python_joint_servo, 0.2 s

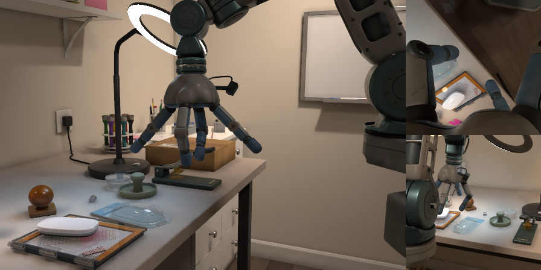R joints 88 -48 19 102 -13 62 -81, 377 -365 150, 2 12 -99, 60 79 11, 69, tips 0 -44 157, 124 0 138, 0 44 157, -124 0 138. Torso joints 539. Camera 638 340 316, -37 -92 -16, -93 37 0
arm.servo_j([1.536, -0.841, 0.339, 1.777, -0.234, 1.078, -1.419])
arm.gripper.move(0.069)
arm.move_thumb(0.000, -0.044, 0.157)
arm.move_index(0.124, 0.000, 0.138)
arm.move_middle(0.000, 0.044, 0.157)
arm.move_ring(-0.124, 0.000, 0.138)
torso.move(0.539)

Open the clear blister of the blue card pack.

arm.servo_j([1.457, -0.774, 0.473, 1.666, -0.180, 1.038, -1.355])
arm.gripper.move(0.072)
arm.move_thumb(0.000, -0.045, 0.157)
arm.move_middle(0.000, 0.045, 0.157)
